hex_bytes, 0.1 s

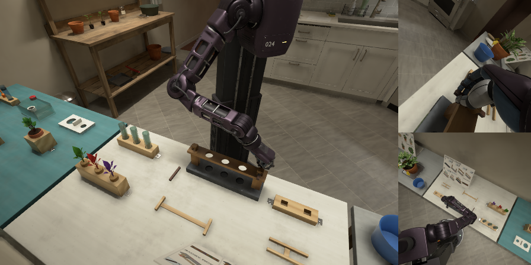R 233 593 495, 3 100 4, 92 -2 -39, 7, tips 13 30 105, 20 50 105, 6 49 106, -9 36 47, -18 35 42. Base. Camera 724, 0 66 75, 100 0 0

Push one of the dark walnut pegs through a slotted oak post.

800800800800800800D6B8007E180280381F80180381E803800800800800800800800800800
